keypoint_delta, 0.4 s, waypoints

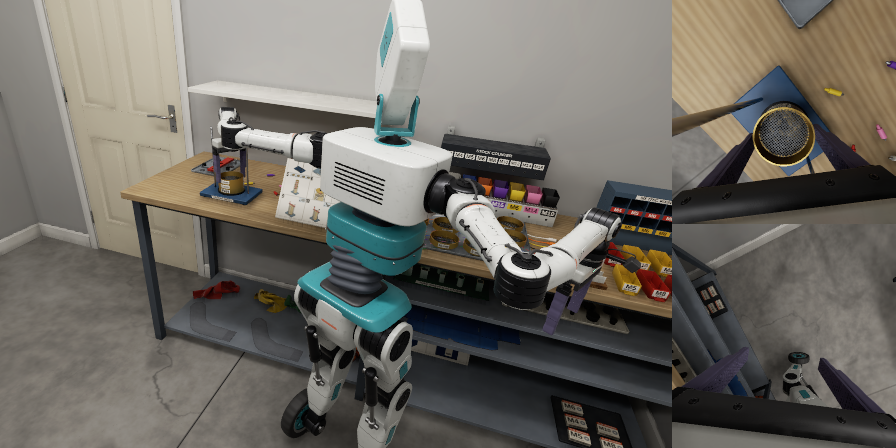R 603 637 800, 0 100 0, -76 0 -65, 128. L -397 664 1642, 0 100 0, 74 0 67, 104. Base. Camera 750, 3 46 89, 100 -7 0

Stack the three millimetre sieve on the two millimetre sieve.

R500500500 L500501500510499509490500492 B500500500
